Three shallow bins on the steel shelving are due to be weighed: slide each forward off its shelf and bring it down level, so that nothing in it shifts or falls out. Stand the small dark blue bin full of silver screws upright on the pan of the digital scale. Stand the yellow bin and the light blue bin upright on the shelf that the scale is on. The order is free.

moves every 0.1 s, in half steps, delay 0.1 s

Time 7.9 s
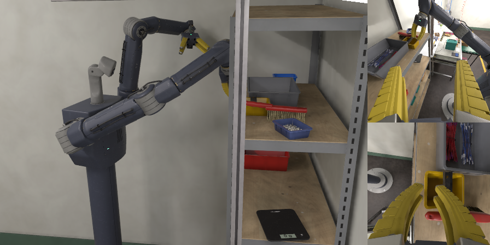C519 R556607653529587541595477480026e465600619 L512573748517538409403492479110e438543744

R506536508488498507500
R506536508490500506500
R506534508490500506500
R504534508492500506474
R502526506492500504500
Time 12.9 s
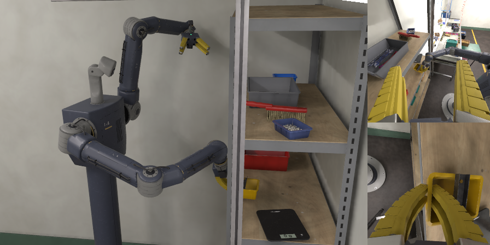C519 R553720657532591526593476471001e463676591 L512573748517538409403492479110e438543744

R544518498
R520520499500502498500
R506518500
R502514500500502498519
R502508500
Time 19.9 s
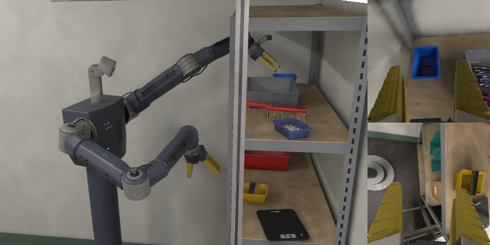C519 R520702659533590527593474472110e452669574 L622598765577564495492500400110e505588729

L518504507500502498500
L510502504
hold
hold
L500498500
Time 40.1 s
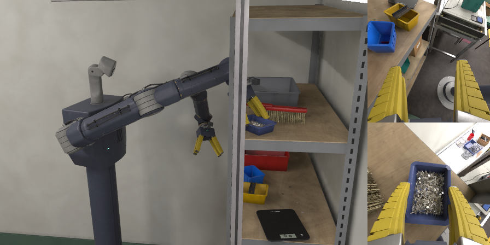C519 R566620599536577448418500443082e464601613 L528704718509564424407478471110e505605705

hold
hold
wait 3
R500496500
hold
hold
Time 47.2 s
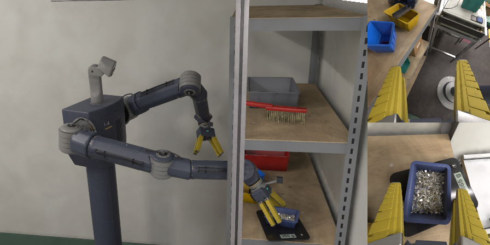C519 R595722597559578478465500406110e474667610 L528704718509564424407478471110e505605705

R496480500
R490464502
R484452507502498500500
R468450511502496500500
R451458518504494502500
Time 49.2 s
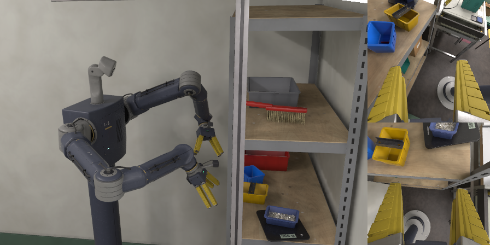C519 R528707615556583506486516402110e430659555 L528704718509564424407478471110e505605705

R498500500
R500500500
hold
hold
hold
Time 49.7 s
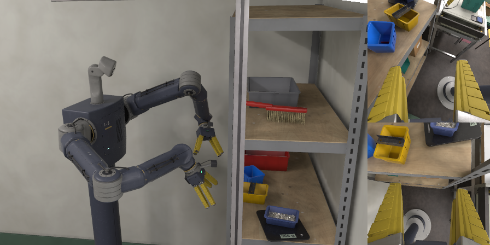C519 R527707616555583506486517402110e430659554 L528704718509564424407478471110e505605705

hold
hold
hold
hold
hold
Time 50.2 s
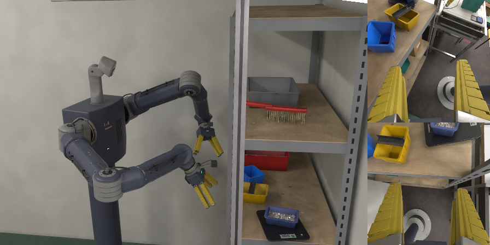C519 R527707616555583506486517402110e430660554 L528704718509564424407478471110e505605705

done
